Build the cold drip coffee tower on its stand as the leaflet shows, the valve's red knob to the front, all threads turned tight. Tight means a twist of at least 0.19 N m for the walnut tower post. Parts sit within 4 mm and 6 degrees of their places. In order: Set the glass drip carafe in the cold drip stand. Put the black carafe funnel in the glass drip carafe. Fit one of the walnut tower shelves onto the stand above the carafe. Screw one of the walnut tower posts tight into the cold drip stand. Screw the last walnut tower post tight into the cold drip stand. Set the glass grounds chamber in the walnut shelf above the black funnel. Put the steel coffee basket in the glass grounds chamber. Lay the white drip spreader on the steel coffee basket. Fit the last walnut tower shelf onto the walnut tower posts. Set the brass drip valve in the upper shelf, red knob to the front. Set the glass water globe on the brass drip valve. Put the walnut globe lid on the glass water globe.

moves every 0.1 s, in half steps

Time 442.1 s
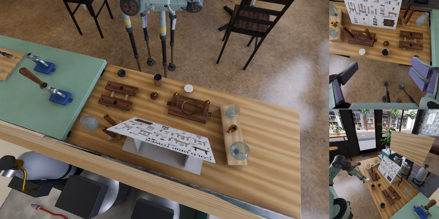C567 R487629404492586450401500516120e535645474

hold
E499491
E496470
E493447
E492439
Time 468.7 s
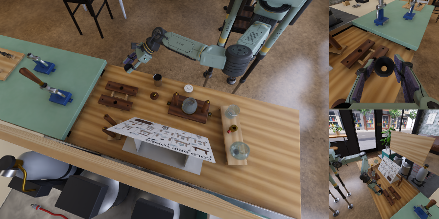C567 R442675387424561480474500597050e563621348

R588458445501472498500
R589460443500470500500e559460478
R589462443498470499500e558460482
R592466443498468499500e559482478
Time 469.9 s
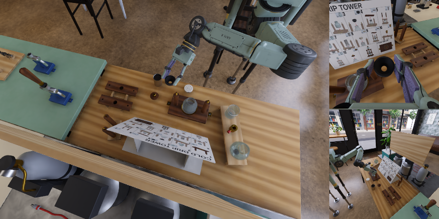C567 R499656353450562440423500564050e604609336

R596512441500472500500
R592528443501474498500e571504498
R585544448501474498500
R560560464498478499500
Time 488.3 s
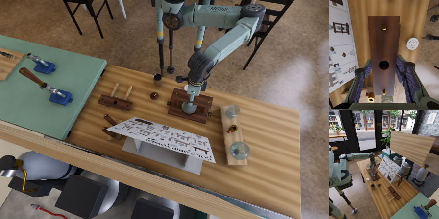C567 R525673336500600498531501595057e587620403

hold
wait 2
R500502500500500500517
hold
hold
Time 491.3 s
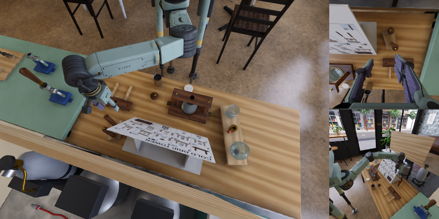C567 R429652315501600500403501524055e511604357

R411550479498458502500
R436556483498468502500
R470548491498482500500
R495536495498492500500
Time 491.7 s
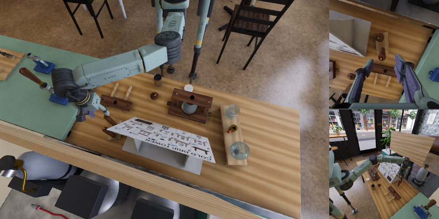C567 R418662313501600500400501505055e497609355

R502518498
R502508500
hold
R502502500
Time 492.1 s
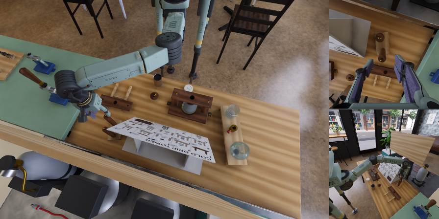C567 R418664313500600499400500505055e498610355

hold
hold
hold
R504524501
R511550502
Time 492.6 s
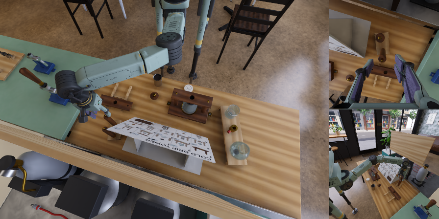C567 R419665313500600499400500505055e499611355

R510562500502500502500
R506558499
R500550500
R500542500
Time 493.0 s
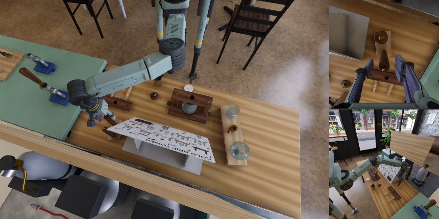C567 R420677313500600500400500505055e501616353

R500524500
R500508500
hold
R500500500500500500461
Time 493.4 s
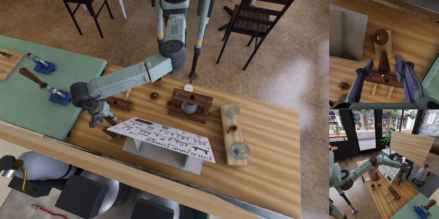C567 R420680313500600500400500505055e502618352

hold
hold
hold
hold
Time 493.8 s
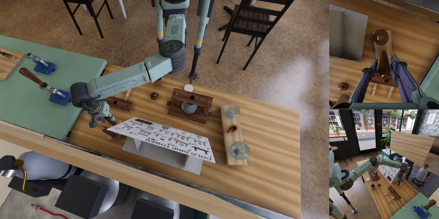C567 R420680313500600500400500505029e502618352

hold
hold
hold
hold
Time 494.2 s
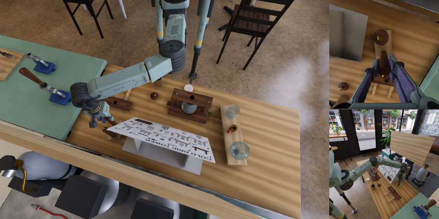C567 R420680313500600500400500505024e502618352

hold
R500478500
R500456502
R504438501500496500500
R513438502500488498500
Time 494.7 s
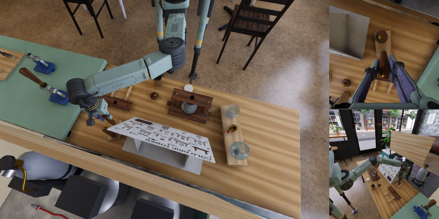C567 R420673313499600500400499504024e501614353

R537434504500474498500
R564430509500462500500
R588432513500452500500
R600440515500446500500e594478516
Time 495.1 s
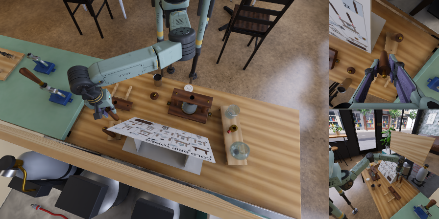C567 R432659315500600499402500479024e512605357

R604448515502444500500e594488518
R608454514502440500500e594484527
R608456514502438500500e590488529
R608460516502438500500e589492533
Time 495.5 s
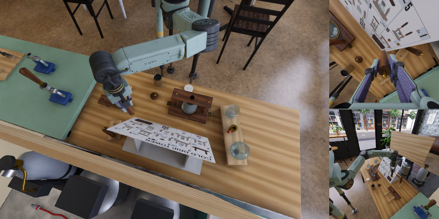C567 R454649318499600499419499441024e532602362

R612462515502436500500
R612464515502436498500
R613466517502434498500e579496545
R610470516502436500500e577506546
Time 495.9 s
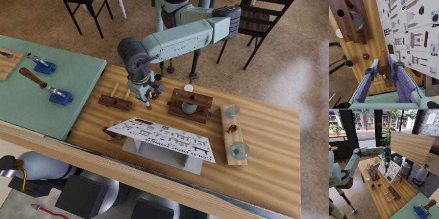C567 R476641321500600499453499412024e549599371

R614474513502434500500e575496556
R614472515502436500500e566482566
R612474515500436500500e560482569
R613478517500436500500e559500563
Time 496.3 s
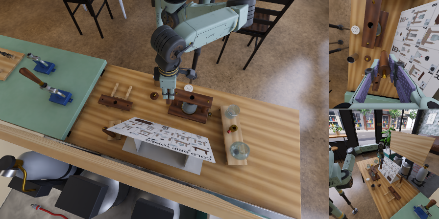C567 R497636324500600499492499400024e564597384

R616482517502438500500e558516555
R614486515502442500500e553522550
R616490515502442498500e550520552
R615496517500444498500e546522553
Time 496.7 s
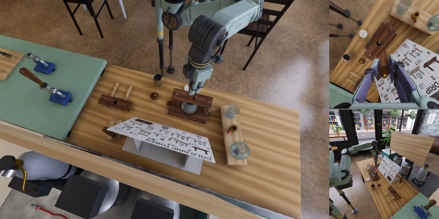C567 R524633327500600499541500409024e575601396

R608508514500450500500e540518554
R600520513500456500500
R566530509502468500500e522502543
R533534504500480498500e513500526
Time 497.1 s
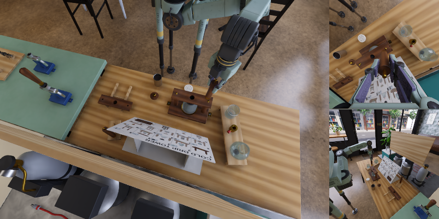C567 R543636330499600499567500426024e583604407

R510524500500490498500
R504510499
hold
hold
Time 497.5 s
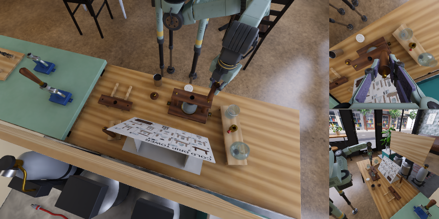C567 R545639330500600499570499429024e583604408

hold
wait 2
R500514500
R500528500
R502528500
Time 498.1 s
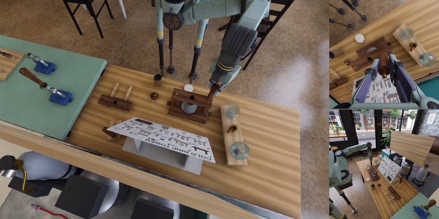C567 R545641330500600499570499429024e584605408

R500520500
R500514500
R500512500500508500500
R500508500500544500500
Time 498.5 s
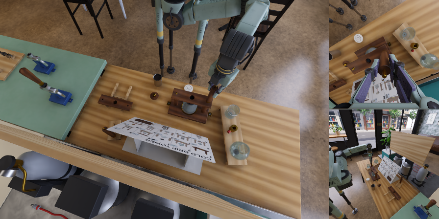C567 R545645330500600499570499428024e585607408

R500504500500586500500e504514497
R502504500500608502500e504512499
R500504500500614500500
R500504500500614500500e503512495
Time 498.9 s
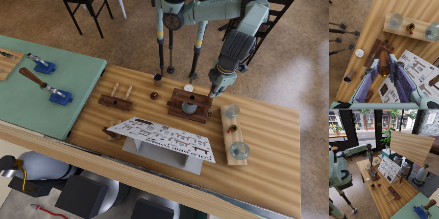C567 R545646330499600499509499400024e585610407

R500504500500616500500e502506498
R500504500500614500500e498494502
R500504500500612500500e500500502
R500504500500616500500e502508498
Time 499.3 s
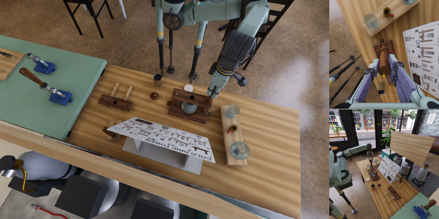C567 R545646330499600499434499425024e585610407

R500504500500616500500e500500498
R500504500500616500500
R500504500500616500500e498496500
R500504500500612500500e500502498
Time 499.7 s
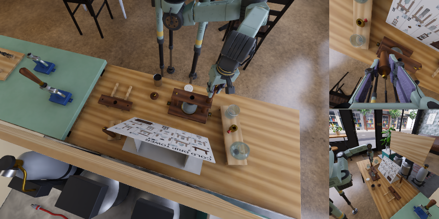C567 R545646329499600500400499495024e585610406

R498504500500614500500e498496500
R498504500500614500500e500500498
R500504502500616500500e500502498
R500504502500614500500e500498500
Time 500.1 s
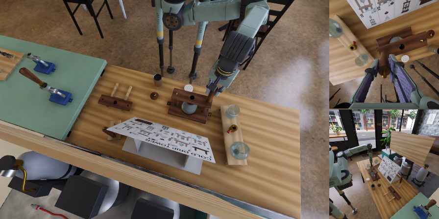C567 R544646329499600500427499569024e585610406

R500504502500614500500
R500504502500616500500e498496500
R500504502500614500500e498496500
R500504502500614500500e498494502
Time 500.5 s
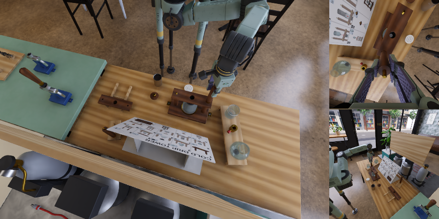C567 R544646330499600501499499600024e585610406

R500504502500616500500e500500500
R500504502500616500500e502504500
R500504502500614500500e503502504
R500504502500616500500e504508501
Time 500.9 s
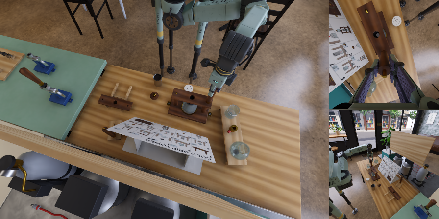C567 R544646330500600501571499570024e585610406

R500504502500608500500e501494508
R500504502500572500500
Re499492506
hold
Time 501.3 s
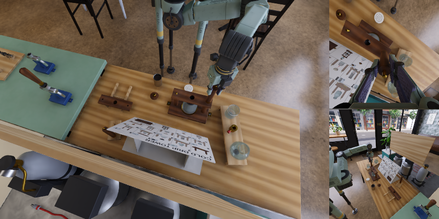C567 R544646330501600500596499526024e585609407

hold
R500504500500500500510
hold
hold
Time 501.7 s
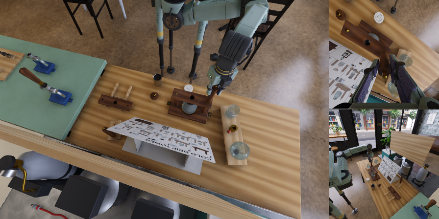C567 R544646330501600500597499526030e585608407

hold
R500500500500494500500
R500498500500458502500
R502496498500416502500
